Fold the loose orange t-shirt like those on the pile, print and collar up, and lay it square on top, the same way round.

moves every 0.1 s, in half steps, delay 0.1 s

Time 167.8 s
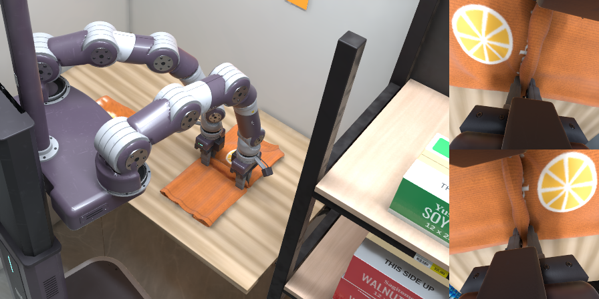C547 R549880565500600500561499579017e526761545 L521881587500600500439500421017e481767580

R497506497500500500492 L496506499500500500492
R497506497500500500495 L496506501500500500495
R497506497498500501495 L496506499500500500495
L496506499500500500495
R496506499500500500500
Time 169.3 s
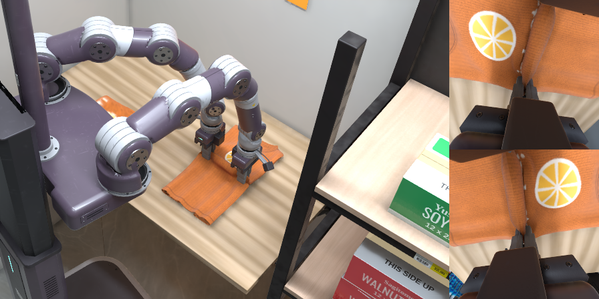C547 R549873565500600500561499579008e525755545 L521873587500600500438501421008e481760580

R498466501 L498466499
R498464499 L498462499
R498462499 L496462499
R498460499 L496460499
R498460499 L498458499
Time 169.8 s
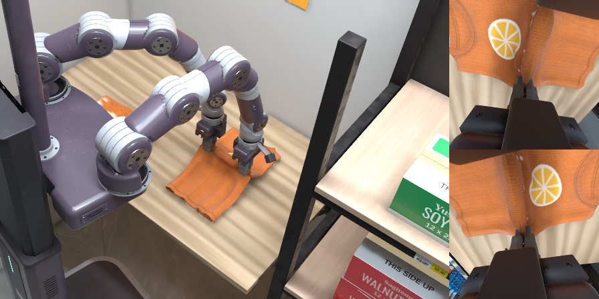C547 R549865565500600500561499579008e523747544 L521865587500600500438501421008e479752580

R496458499 L498456499
R498454499 L496456499
R496454499 L496456499
R498456499 L498456499
R496456499 L498456499
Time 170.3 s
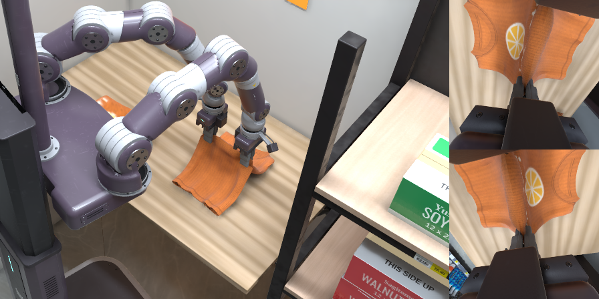C547 R549852565501600500561499579008e521737542 L521853587501600500438501421008e477743579

R498456499 L496456499
R496456499 L496458499
R496458499 L496458499
R498458499 L496458499
R496460499 L496460499
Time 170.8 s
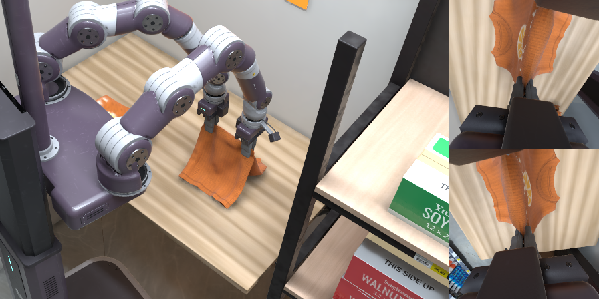C547 R549842564501600500561499579008e518729539 L520843586500600500438501421008e474735578

R496462499 L496462499
R496462499 L496464499
R496464499 L494464498
R492464498 L494464498
R492464500 L492464498
